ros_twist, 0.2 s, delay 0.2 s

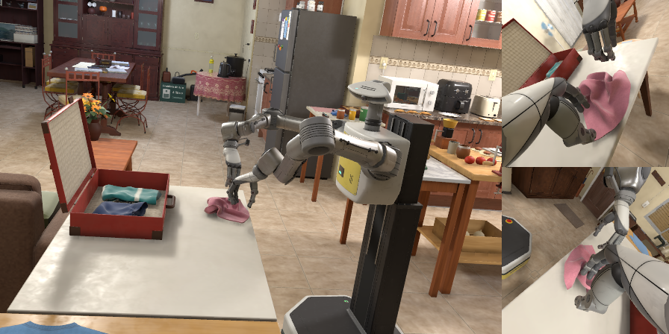R 569 -189 88, 9 -2 -100, -8 100 -2, 44, tips 14 21 134, 25 81 135, 7 81 135, -11 81 131. L 553 16 78, 0 0 -100, -79 61 0, 44, tips 14 -21 134, 25 -81 135, 7 -81 135, -11 -81 131. Base. Camera 942 1751 762, -22 -93 -29, -97 19 11

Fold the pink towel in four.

right_twist: {linear: {x: -0.014, y: 0.011, z: 0.004}, angular: {x: 0.02, y: 0.08, z: 0.00}}
right_gripper: {position: 0.043}
right_thumb: {thumb_x: 0.000, thumb_y: 0.000, thumb_z: 0.000}
right_index: {index_x: 0.000, index_y: 0.000, index_z: 0.000}
right_middle: {middle_x: 0.000, middle_y: 0.000, middle_z: 0.000}
right_ring: {ring_x: 0.000, ring_y: 0.000, ring_z: 0.000}
left_twist: {linear: {x: 0.000, y: 0.000, z: 0.000}, angular: {x: 0.00, y: 0.00, z: 0.00}}
left_gripper: {position: 0.044}
left_thumb: {thumb_x: 0.000, thumb_y: 0.000, thumb_z: 0.000}
left_index: {index_x: 0.000, index_y: 0.000, index_z: 0.000}
left_middle: {middle_x: 0.000, middle_y: 0.000, middle_z: 0.000}
left_ring: {ring_x: 0.000, ring_y: 0.000, ring_z: 0.000}
cmd_vel: {linear: {x: 0.000, y: 0.000}, angular: {z: 0.00}}
